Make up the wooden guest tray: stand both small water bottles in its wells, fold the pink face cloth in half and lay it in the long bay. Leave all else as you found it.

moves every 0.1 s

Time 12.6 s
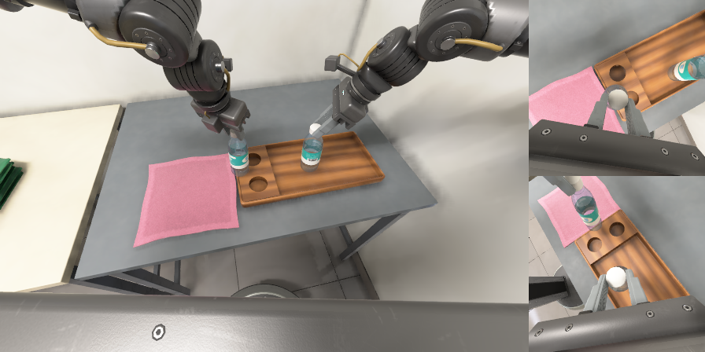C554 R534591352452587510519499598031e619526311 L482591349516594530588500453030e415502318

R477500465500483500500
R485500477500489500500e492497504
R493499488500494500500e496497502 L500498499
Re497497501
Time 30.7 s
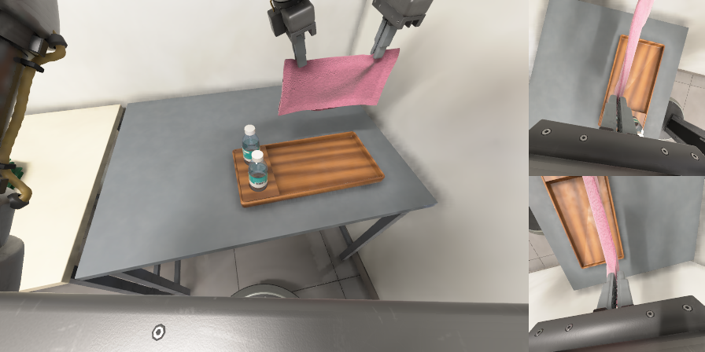C554 R569558383503599512479489597004e576491309 L523558373530594517524510403004e457497315

R499513503 L498513502
R499526505e511515509 L498526505501499501500
R498538508501499500500e516521513 L498537508
R499551510502499500500e520530517 L498550510502499501500
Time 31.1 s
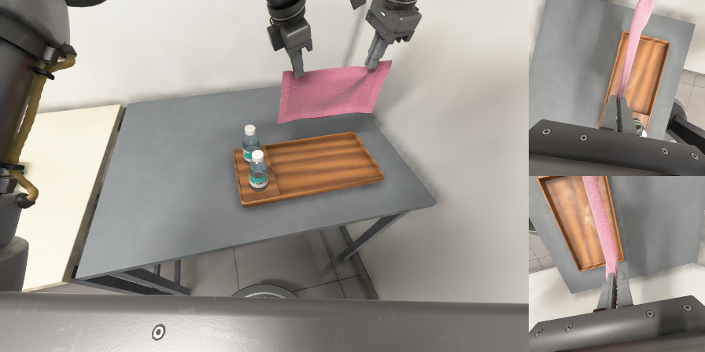C554 R569567385503599512479489597004e580496313 L522567375529594517524510404004e455502318

R498557511e519534517 L497557511
R497561511502500500500e517539518 L496561511502499500500
R497559510503500500500e515538516 L496559510502499500500
R499554504503500501500 L498555503503499501500
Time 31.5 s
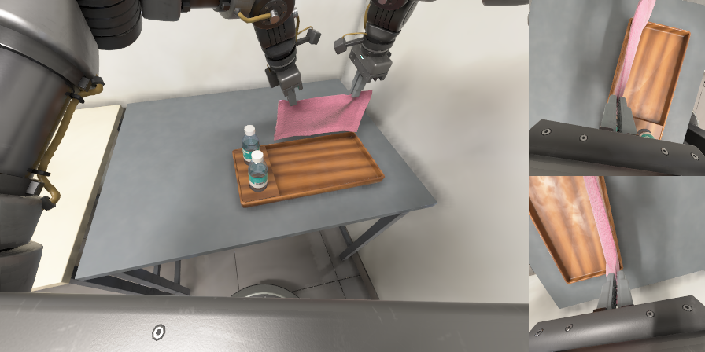C554 R568590389503599514479487597004e586511320 L521590379529594520525512404004e453514325

R501547495503500501500 L500548495
R504536485503500501500 L503536484503499501500
R506528476503500500500 L504528476503499500500
R506523471503500500500 L505524471503499500500
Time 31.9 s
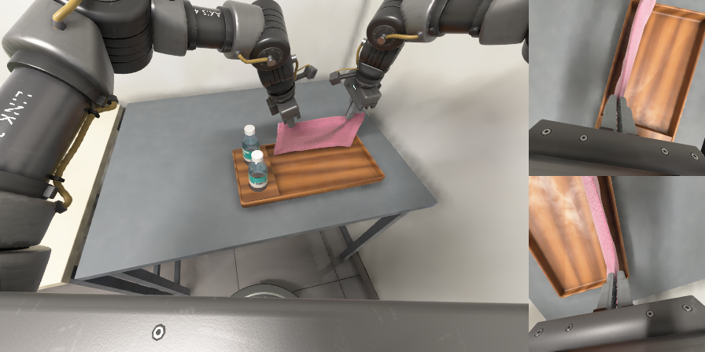C554 R569605385502598517479484596004e596518319 L522605375528593523526516405004e451522328

R506522469503500500500 L505522470502499501500
R507524470 L506524470502499501500
R507526471502500501500 L506526471
R507528472 L506528472
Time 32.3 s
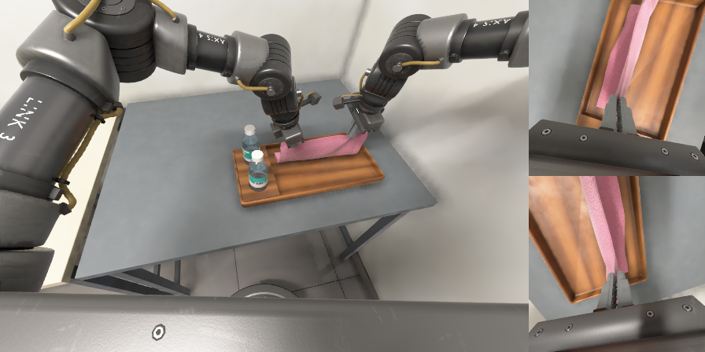C554 R571616373501598521479480596004e607522316 L525616363527592526527519406004e451527330

R506528473e522519494 L505529474501500501500
R506530474e520525496 L505529474
R506529475 L505529475
R506528477 L505528477
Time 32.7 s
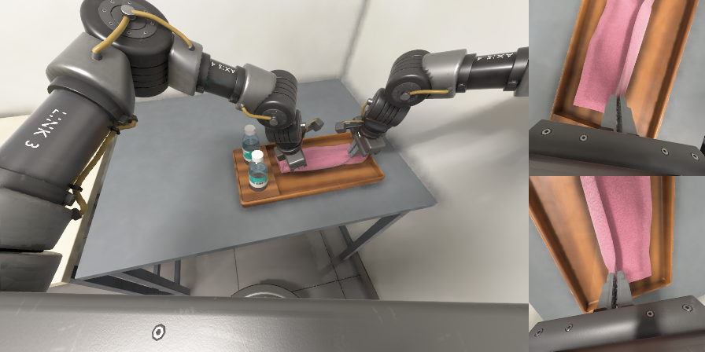C554 R574628362501598521479479596004e615530314 L527628352527592527527520406004e454533330

R505525479 L503525480e510514500
R503519483 L502519484
R502513488e510513496 L502513488
R502507493 L501507493
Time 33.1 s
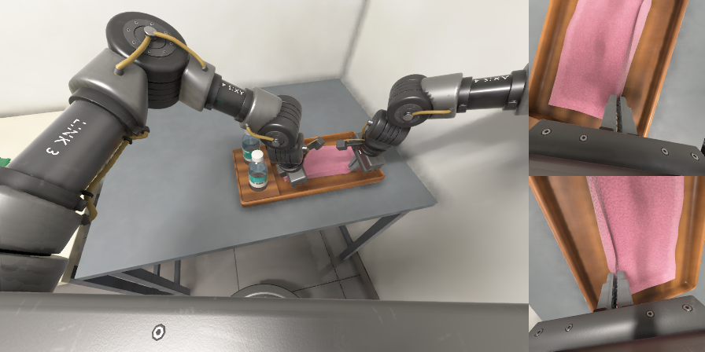C554 R575635356501598522479479595004e619535313 L528635346527592527527520406004e458538330

hold
hold
hold
R500500500500500500522 L499500500500499500522
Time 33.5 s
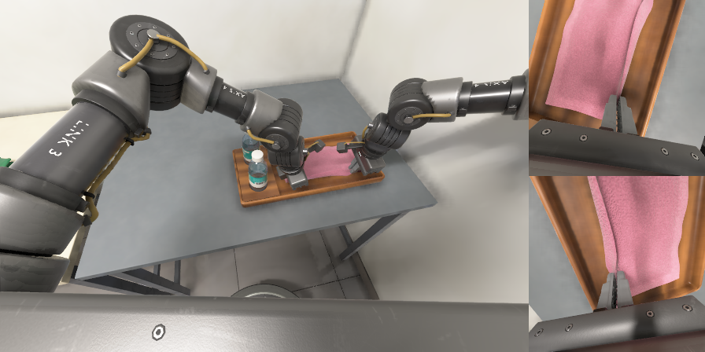C554 R575636355501598522479479595004e620537313 L528636345527592527527520406004e458539330

hold
hold
hold
hold
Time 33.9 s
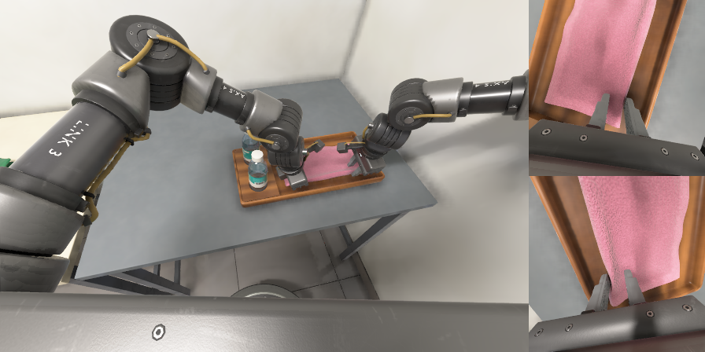C554 R575636355501598521479479595026e620537312 L528636345527592527527520406026e458539330

hold
R500496500 L500497499
R500491499 L499491498
R500483498 L497483497
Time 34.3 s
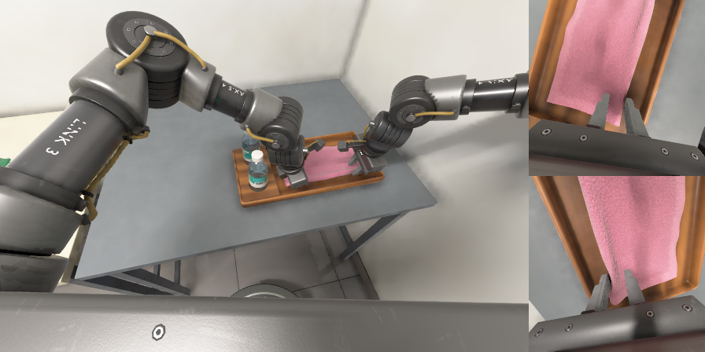C554 R575634354501598521479479595026e620536312 L528634344527592527527520406026e457538330

R499475496 L495475496
R499465498499500499511 L496466498499501500511
R499456501497500499500 L499456500497502499500
R499450503496500499516 L501449503496501499522
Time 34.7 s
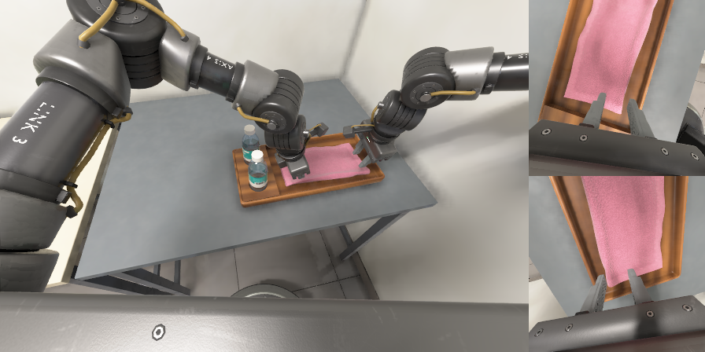C554 R575619354501598519479481596044e620528310 L527620344528593525526517405044e454528329

R499447504495500499500e492464493 L501447505496501499500
R499447504495500499509 L502447505496501499509
R499449505496500499500 L502449505496502499500
R499458504496500499504 L502458504496502500503
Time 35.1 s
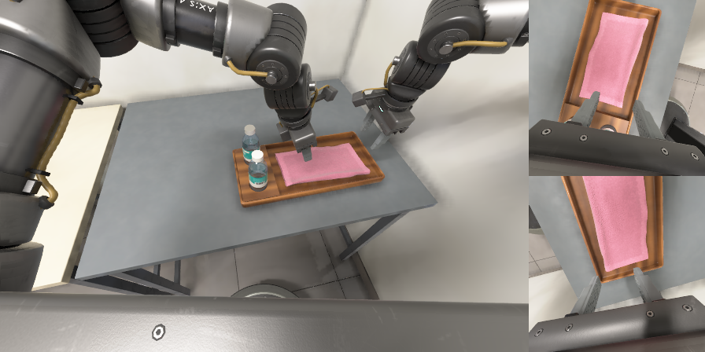C554 R575599356502599514478487597061e617514307 L528599346529594519524512404061e450516326

R500470503 L501470503497501500500e498480492
R500484501 L501484502
R501494501 L501493501
R500499500
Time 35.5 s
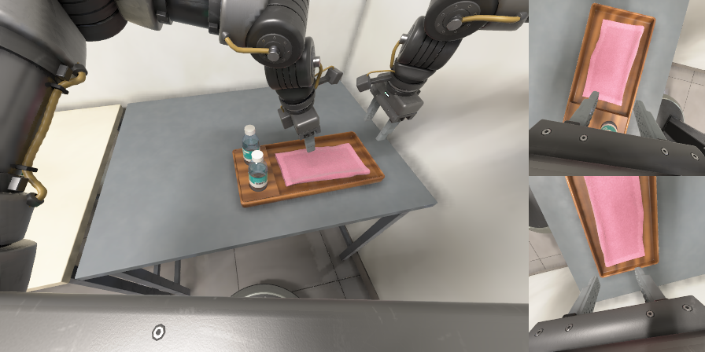C554 R575593356503599512478489597061e615510306 L528593347529594517524510403061e449510324

hold
hold
hold
hold
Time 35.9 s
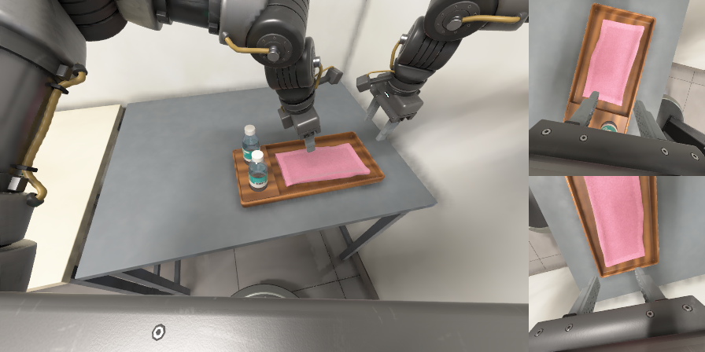C554 R575593356503599512478489597061e615510306 L528593346529594517524510403061e449510324

hold
hold
hold
hold
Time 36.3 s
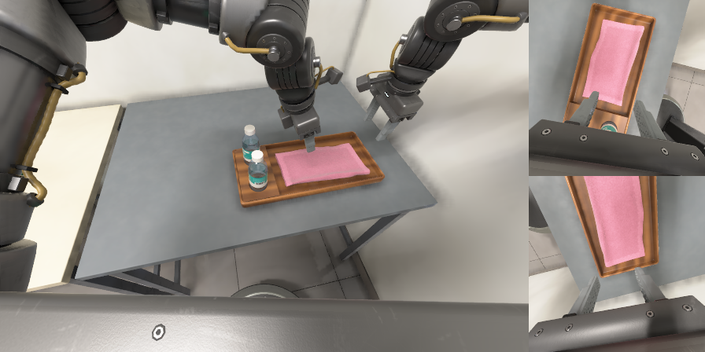C554 R575593356503599512478489597061e615510306 L528593346529594517524510403061e449510324

done
